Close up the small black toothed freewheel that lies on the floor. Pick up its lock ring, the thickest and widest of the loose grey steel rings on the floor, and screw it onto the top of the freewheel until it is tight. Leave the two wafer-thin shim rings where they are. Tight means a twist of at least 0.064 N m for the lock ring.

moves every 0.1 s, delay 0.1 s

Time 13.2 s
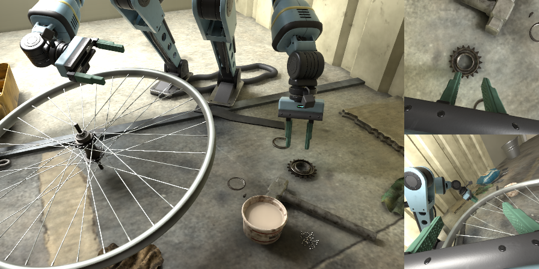C537 R448593447596506474473532409110e411550526 L565644426498594466405508530045e556544503

L488506539498491506516e507485525
L490505532498493505500
L493503522499496504500e504492512
L496502512500498502500e506495506
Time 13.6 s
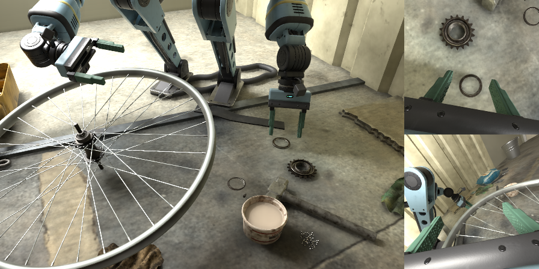C537 R448593447596506474473532409110e411550526 L561647442495593463402501518068e557538513

Le504497502
hold
hold
L501506500e497503496
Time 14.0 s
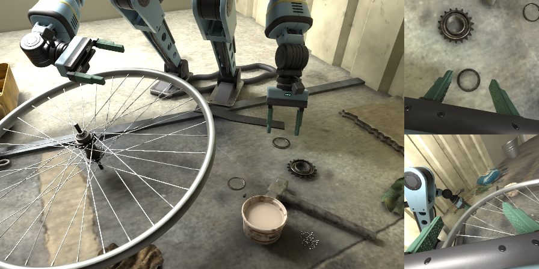C537 R448593447596506474473532409110e411550526 L560647443494593463401500517068e558537515

L502512500e495506492
L502515500e498507490
L502515501e502506490
L501511501
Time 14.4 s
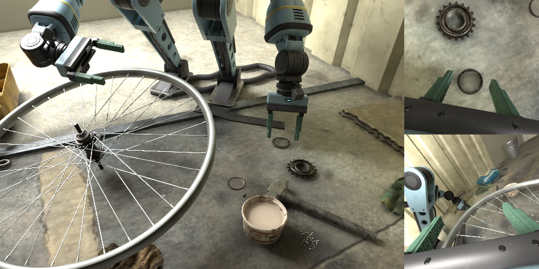C537 R448593447596506474473532409110e411550526 L561652443494593463401500517068e557539512

L500507500
L500505500
L500504500
hold
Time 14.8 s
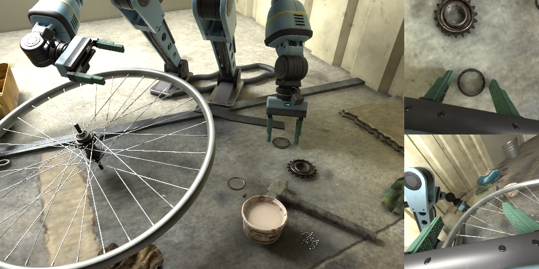C537 R448593447596506474473532409110e411550526 L561656444494593463401500517068e558541509

hold
hold
L500501500
L500503500
hold
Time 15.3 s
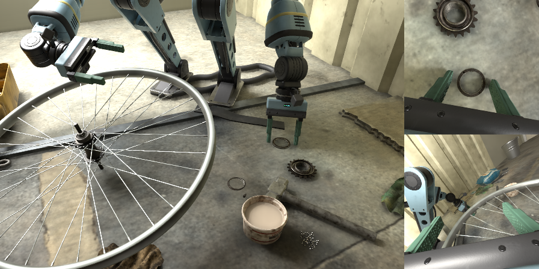C537 R448593447596506474473532409110e411550526 L561656444494593463401500517068e558541508

hold
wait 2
L500502500
L500503500
hold
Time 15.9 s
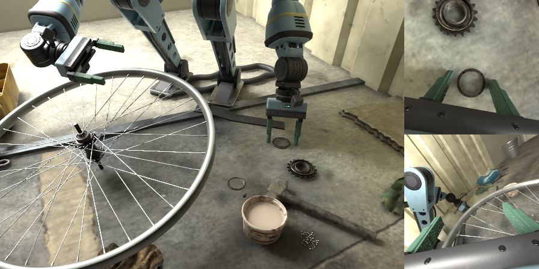C537 R448593447596506474473532409110e411550526 L561656444494593463401500517068e559541508

hold
L500502500
L500500500500500499495
hold
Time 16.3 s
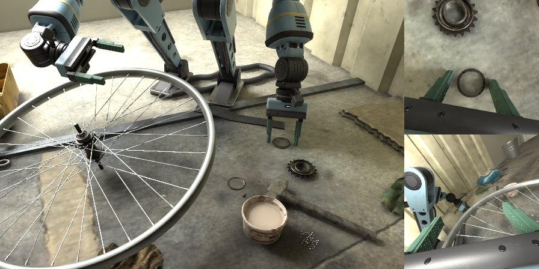C537 R448593447596506474473532409110e411550526 L561657444493593463401500517068e559541508

L500500500500500500495
L500500500500500500495
L501500500500500500495
L500500500500500500495
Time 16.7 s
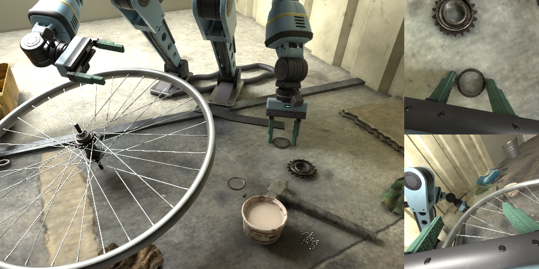C537 R448593447596506474473532409110e411550526 L561657444493593464401500517056e559541508

L500500500499500500495
L500500500500500500495
hold
L500500500500500500495
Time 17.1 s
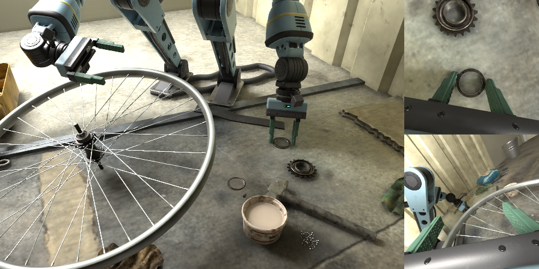C537 R448593447596506474473532409110e411550526 L561657444493593464401500517053e559541508

hold
L500500500e503499500
Le507499499
Le509498499
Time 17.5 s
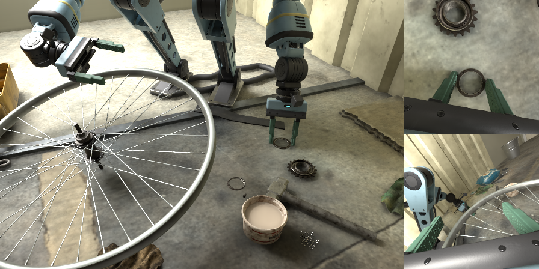C537 R448593447596506474473532409110e411550526 L561657443494593463401500517053e561541508

L499497500500499500500
L499493500
L500487497500498500500
L502481492500497500500e486496511
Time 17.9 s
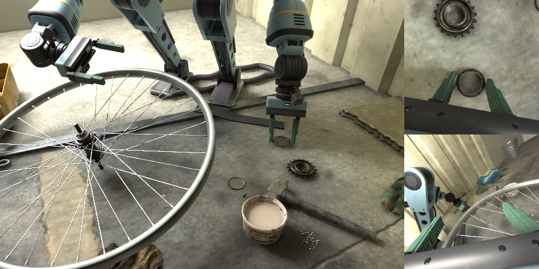C537 R448593447596506474473532409110e411550526 L561654443494593463401500516053e561540509

L505480483500495500500e489499505
L508482471500492500500e495504495
L510488460500490500500e493511483
L513495454500489499500e481518471
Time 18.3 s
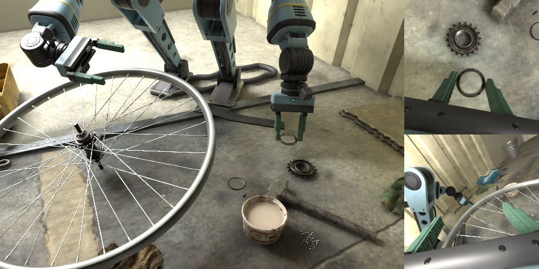C537 R448593447596506474473532409110e411550526 L564646434497593463400499506053e557540510

L512500457499489499500e478518467
L510504464500490499500e484515468
L508506474500493500500e489511474
L504506486500496500500
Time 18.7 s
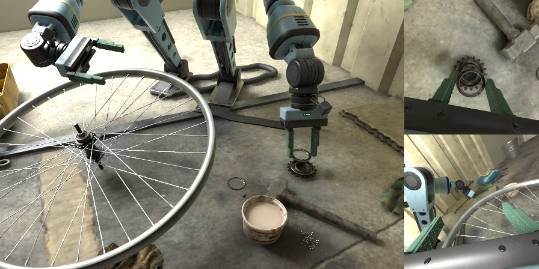C537 R448593447596506474473532409110e411550526 L568647416503593463400500491053e550547497

L501503495500497500500
L501501498
hold
hold
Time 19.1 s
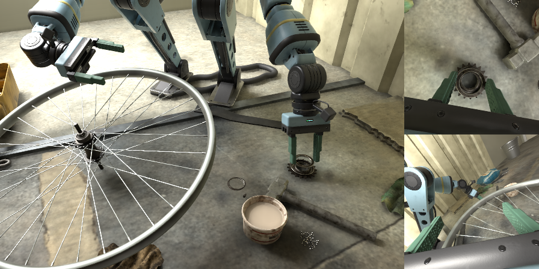C537 R448593447596506474473532409110e411550526 L569648414504593463401499487053e548549492

L500505501
L500509501
L500509500
L500507500e495501494
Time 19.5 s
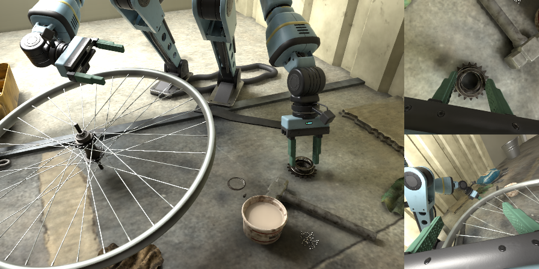C537 R448593447596506474473532409110e411550526 L569651414504593463401500487053e548549491

L500506500500500499500e492501494
L500505500e494501495
Le497501498
hold
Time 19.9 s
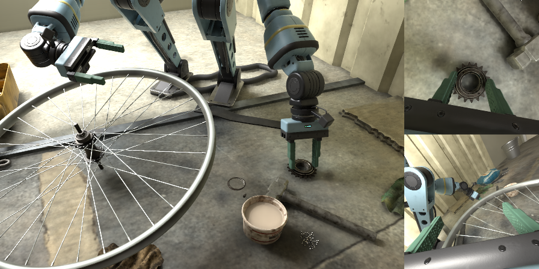C537 R448593447596506474473532409110e411550526 L569653414504593463401500487053e546550489

hold
hold
L500502501500500500510
L500502501500500500505
hold
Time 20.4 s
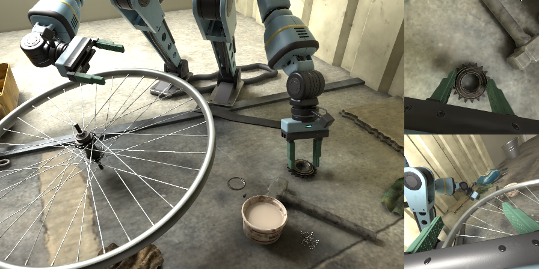C537 R448593447596506474473532409110e411550526 L569653414504593463401499487062e546550489

hold
hold
hold
hold
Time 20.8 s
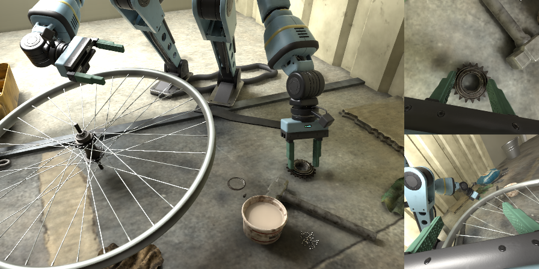C537 R448593447596506474473532409110e411550526 L569653414504593463401499487058e546550489

hold
L500500501502500499500
L500495501505501500500
L500493500509501501495e502501495
L501496501514500501500e501503487
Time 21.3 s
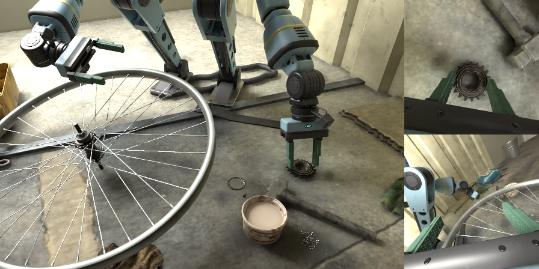C537 R448593447596506474473532409110e411550526 L569652414504594466401500488058e546550489

L501499502517500501495e495505478
L501501504518501502495e492505473
L500502503516501502495e494503473
L500501501511501501495
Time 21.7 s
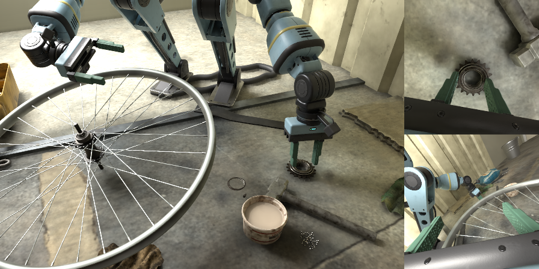C537 R448593447596506474473532409110e411550526 L569651415501599489401500489048e544552480

L500501500507500500495e498501487
hold
hold
hold
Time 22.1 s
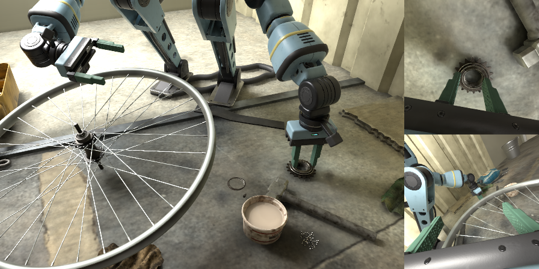C537 R448593447596506474473532409110e411550526 L569651415500600500401500490040e543553474

hold
L498501500e496500497
L497504500e493500495
L498505500e494500494
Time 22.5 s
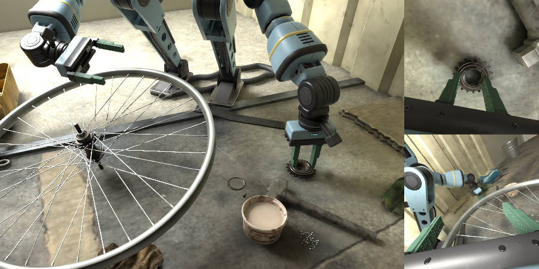C537 R448593447596506474473532409110e411550526 L568652415500600500401500490040e543552474

L499506500500504500500e498500495
L499505500500523500500
L499505500501544500500
L499505501501553500500
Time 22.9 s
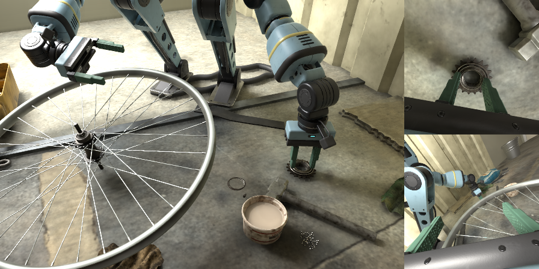C537 R448593447596506474473532409110e411550526 L568652415500600500401500514040e543552473

L499505501501554500500
L499505501501555499500
L499505502500555499500
L499505502500555500500
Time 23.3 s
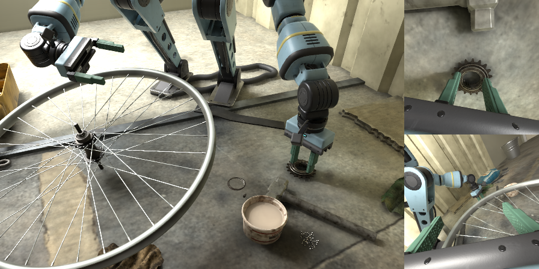C537 R448593447596506474473532409110e411550526 L568652414500600500443500582041e554552476

L499505502501555500500
L499505502501555500500
L499505501500555500500
L499505501500555500500
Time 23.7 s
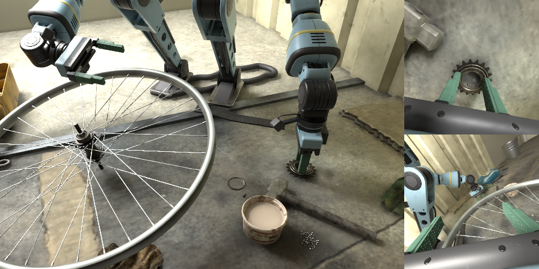C537 R448593447596506474473532409110e411550526 L568652415500600500522500597040e566549476

L499505500500554500500e527492487
L498505500501555500500
L498506501501555500500
L498506502501554500500
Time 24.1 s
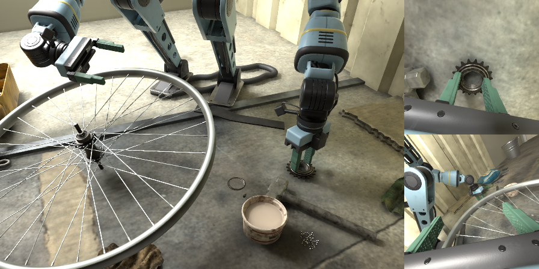C537 R448593447596506474473532409110e411550526 L568652415500600500587500549039e578545472

L497506502501555500500
L497506502501555500500
L498506503501555500500
L498506503501554500500
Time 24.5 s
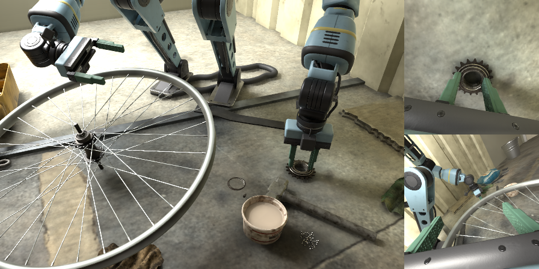C537 R448593447596506474473532409110e411550526 L568652414500600500595500469039e587541465

L497506503501554500500
L497506504501555500500
L497506504501555501500
L497506504501554501500
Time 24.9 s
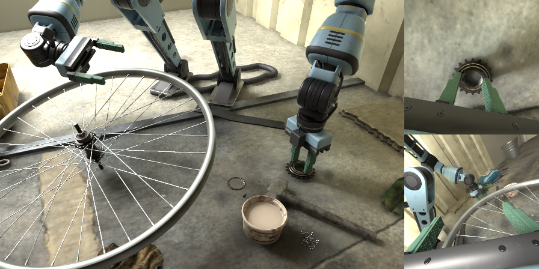C537 R448593447596506474473532409110e411550526 L568652414500600500541500409040e592537457

L497506505500554501500
L496507505501555501500
L497507505501555500500
L497507504501555501500
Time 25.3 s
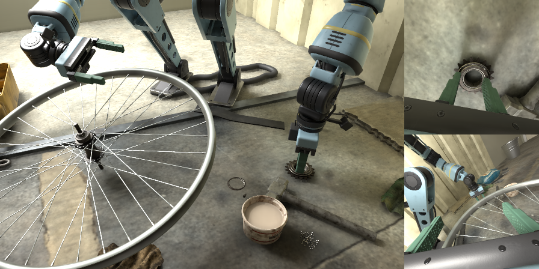C537 R448593447596506474473532409110e411550526 L568652414500600499461500408040e595533449

L497507505501555501500
L496507505501554501500
L496507506501554500500
L496507506501555501500
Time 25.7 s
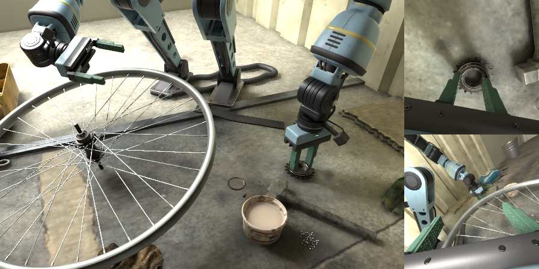C537 R448593447596506474473532409110e411550526 L569652414500600499406500466040e595530441

L496507507502554501500
L497507506502550500500
L497507507501546501500
L497507507501547501500
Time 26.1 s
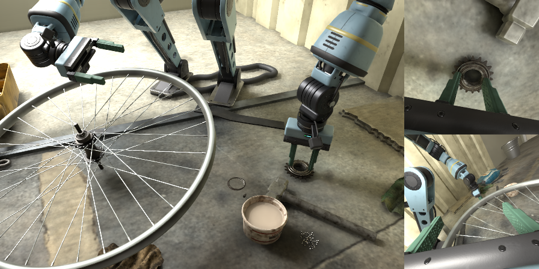C537 R448593447596506474473532409110e411550526 L568652413500600499409501543040e594527434

L497507507502551500500
L497507506502541501500
L497507507501520501500
hold
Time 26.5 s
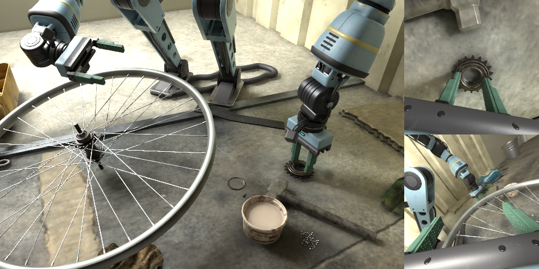C537 R448593447596506474473532409110e411550526 L568652413500600499452501588040e592525429

hold
hold
L498501504e496498493
L499496502502496500500e499493490
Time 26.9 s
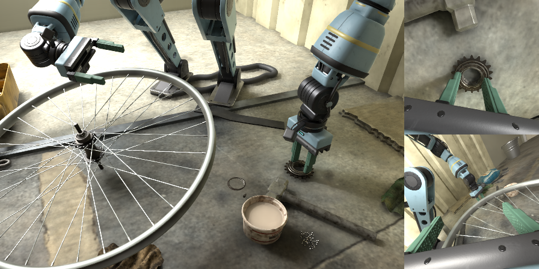C537 R448593447596506474473532409110e411550526 L568652414500600499453501588041e592525429

L500495499501477500500e504496500
L501497500500458500500
L500499501500452499500
L500500499500454499500
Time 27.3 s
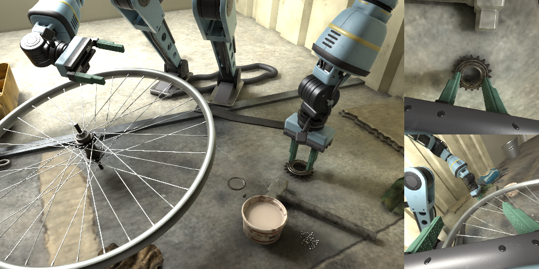C537 R448593447596506474473532409110e411550526 L568651414500600500420500560040e593524429

L499500499500453500500
L500500500500450500500
L500500500500448499500
L499500500500447499500
